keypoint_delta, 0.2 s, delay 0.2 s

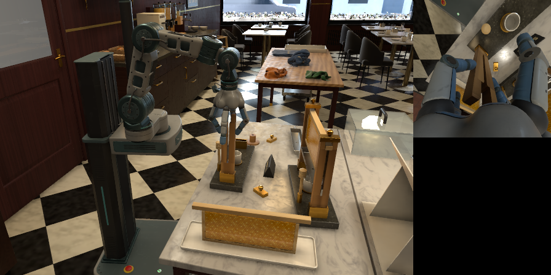R 76 468 1111, 1 100 0, 97 -1 -26, 43, tips 0 -30 157, 98 0 155, 0 32 157, -97 0 156. Base. Camera 712, 0 41 91, 100 1 0

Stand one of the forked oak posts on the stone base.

R500500500507500498494500502t500499500i501500500m500501500r500500500 B500500500
